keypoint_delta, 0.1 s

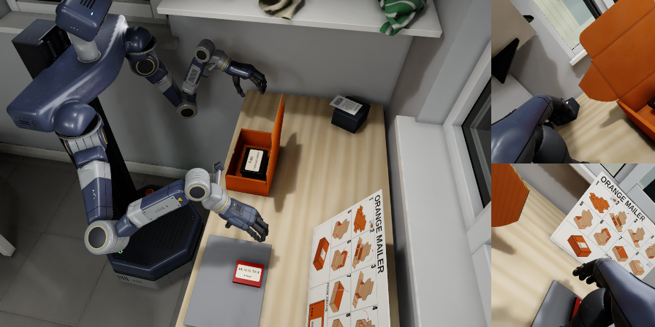R -12 960 558, 5 100 -3, 98 -6 -21, 96, tips 15 -10 124, 21 103 125, 4 103 125, -13 104 122, -27 99 105. L 13 896 1122, 40 91 -13, -86 42 28, 72, tips 15 -3 124, 21 -91 125, 4 -91 126, -13 -91 121, -27 -89 109. Base. Camera 1872, -1 76 65, 100 1 0

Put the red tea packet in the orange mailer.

R505503447494497502494503504t500500500i500500500m500500500r500500500l499503498 L500500500496502501504498499t500500500i500500500m500500500r500500500l499497499 B500500500
